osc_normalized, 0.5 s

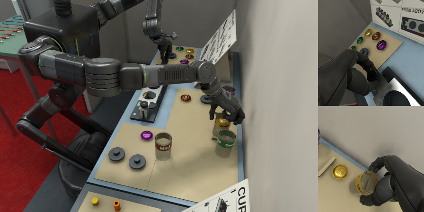R 711 -159 83, 0 0 -100, 100 1 0, 70, tips 15 4 124, 23 89 125, 6 89 125, -10 41 66, -21 39 60. L 397 240 81, 0 0 -100, -25 -97 0, 23, tips 14 -26 124, 23 -63 125, 6 -65 125, -10 -42 56, -22 -42 51. Base. Camera 630 -805 660, -19 74 -65, 97 25 0

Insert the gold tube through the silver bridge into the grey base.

[0.000, 0.000, 0.000, 0.000, 0.000, 0.000, -0.23, 0.003, 0.036, 0.000, 0.001, -0.049, 0.000, 0.000, -0.044, 0.000, 0.000, 0.000, 0.000, 0.000, 0.000, 0.000, -0.002, 0.000, -0.003, 0.000, 0.000, 0.000, 0.48, 0.000, 0.111, 0.031, 0.004, -0.054, 0.012, 0.002, -0.073, 0.023, 0.000, 0.000, 0.000, 0.000, 0.000, 0.000, 0.000, 0.000, 0.000]
